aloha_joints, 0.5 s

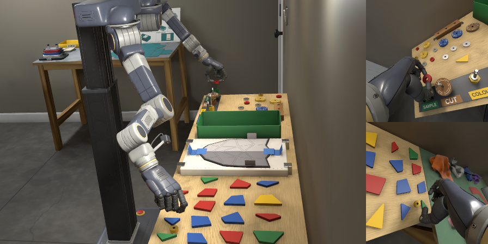R joints 55 45 43 58 2 -73 -59, 299 -718 73, 0 0 -100, 81 -58 0, 24, tips 16 20 106, 17 74 108, 6 44 74, -10 40 66, -22 39 60. L joints 91 96 -136 118 16 -22 86, 360 352 111, 1 -9 -100, -99 -10 0, 12, tips 18 -28 107, 17 -64 108, 7 -45 63, -10 -42 57, -22 -42 51. Torso joints 648. Base. Camera 537 -1763 775, -16 91 -38, 99 14 -8
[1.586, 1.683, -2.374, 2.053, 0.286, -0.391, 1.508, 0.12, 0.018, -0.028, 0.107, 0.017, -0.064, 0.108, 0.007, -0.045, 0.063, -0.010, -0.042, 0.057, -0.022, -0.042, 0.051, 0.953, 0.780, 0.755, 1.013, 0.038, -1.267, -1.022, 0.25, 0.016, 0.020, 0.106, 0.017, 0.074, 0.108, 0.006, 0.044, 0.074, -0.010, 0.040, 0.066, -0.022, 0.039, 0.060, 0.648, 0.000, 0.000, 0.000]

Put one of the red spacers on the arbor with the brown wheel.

[1.656, 1.581, -2.385, 2.146, 0.194, -0.550, 1.527, 0.00, 0.018, -0.031, 0.105, 0.018, -0.059, 0.105, 0.007, -0.045, 0.063, -0.010, -0.042, 0.056, -0.021, -0.042, 0.051, 0.953, 0.781, 0.755, 1.012, 0.038, -1.266, -1.021, 0.25, 0.016, 0.019, 0.107, 0.017, 0.074, 0.108, 0.006, 0.044, 0.074, -0.010, 0.040, 0.066, -0.021, 0.039, 0.060, 0.648, 0.000, 0.000, 0.000]
